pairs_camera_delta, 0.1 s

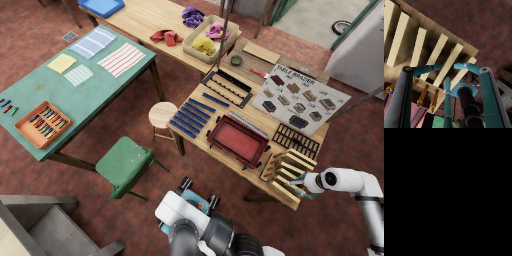R 527 299 827, 1 40 91, -57 75 -33, 38, tips 0 -25 200, 22 13 200, -22 13 200. Base. Camera 972, -1 -41 -91

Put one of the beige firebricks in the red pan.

position x=-2 y=+9 z=+17 rotation rx=-0.5 ry=-0.1 rz=+0.0 grip=+1 thumb thumb_x=+0 thumb_y=+0 thumb_z=+0 index index_x=+0 index_y=+0 index_z=+0 middle middle_x=+0 middle_y=+0 middle_z=+0 | base forward=+0 left=+0 turn_left=+0.0
